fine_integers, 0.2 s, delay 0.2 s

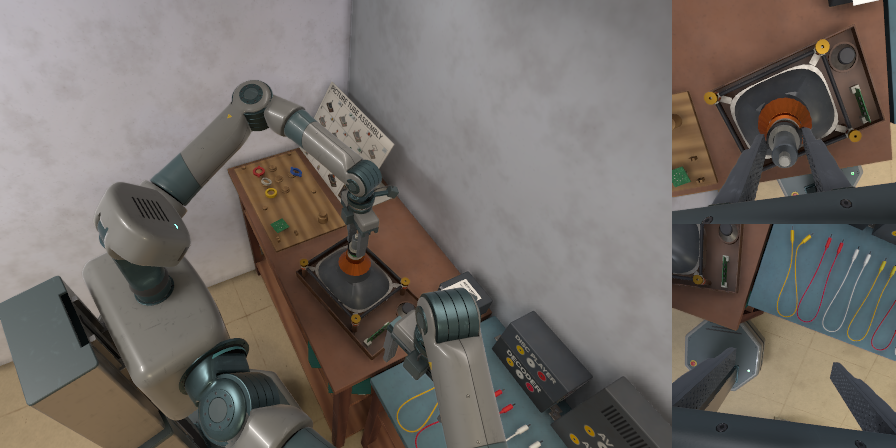R 348 -400 379, 0 0 -100, 0 -100 0, 128. L 559 0 218, 0 0 -100, -26 -97 0, 49. Base. Camera 54 -508 1144, 42 50 -76, 78 -63 2
34808,-40024,37860,-31413,18,33,12800,55857,-31,21826,-31099,4100,30,4853,0,0,0

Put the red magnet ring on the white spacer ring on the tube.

34772,-40025,37886,-31416,18,26,12800,55834,-31,23171,-31108,4105,22,4854,10,-19,-1
